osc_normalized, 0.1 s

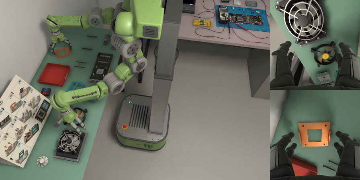R 656 -135 37, 0 0 -100, -82 -57 0, 116, tips 18 -66 147, 18 66 147, -18 66 147, -18 -66 147. L 355 475 99, 0 0 -100, 94 -35 1, 126, tips 18 74 147, 18 -74 147, -18 -74 147, -18 74 147. Base. Camera -107 1013 1295, 10 -57 -82, -98 -18 0

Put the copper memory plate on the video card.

[0.003, -0.001, -0.047, 0.000, -0.002, -0.007, -0.83, 0.000, 0.000, 0.000, 0.000, 0.000, 0.000, 0.000, 0.000, 0.000, 0.000, 0.000, 0.000, 0.000, 0.000, 0.000, 0.000, 0.000, 0.000, -1.00, 0.000, 0.000, 0.000, 0.000, 0.000, 0.000, 0.000, 0.000, 0.000, 0.000, 0.000, 0.000, 0.000, 0.000, 0.000]
